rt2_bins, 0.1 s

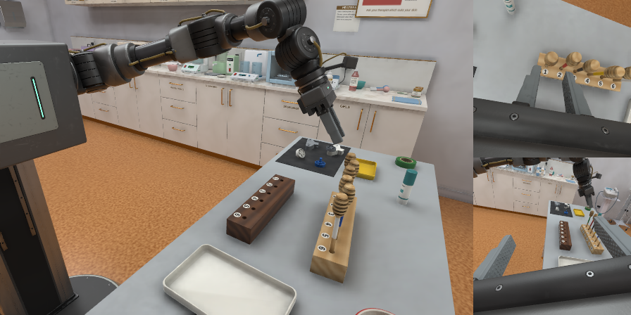R 524 -172 1198, 1 99 -12, 92 4 40, 110. L 777 379 1060, 55 5 -83, 10 -99 0, 31. Camera 876 -243 1265, -46 79 -42, 86 51 3

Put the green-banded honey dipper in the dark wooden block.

0 128 128 128 128 128 128 0 129 129 115 129 127 128 182
